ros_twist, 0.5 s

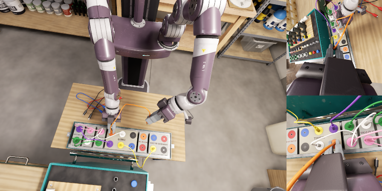R 561 -71 70, 64 2 -77, 4 -100 0, 11. L 538 109 280, 27 -61 -75, -75 35 -56, 11. Base. Camera 706 28 873, -42 6 -90, -8 99 11

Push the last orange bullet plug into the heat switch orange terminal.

right_twist: {linear: {x: 0.005, y: 0.002, z: 0.014}, angular: {x: 0.00, y: -0.03, z: -0.01}}
right_gripper: {position: 0.000}
left_twist: {linear: {x: 0.003, y: 0.000, z: -0.002}, angular: {x: 0.00, y: 0.00, z: 0.00}}
left_gripper: {position: 0.000}
cmd_vel: {linear: {x: 0.000, y: 0.000}, angular: {z: 0.000}}
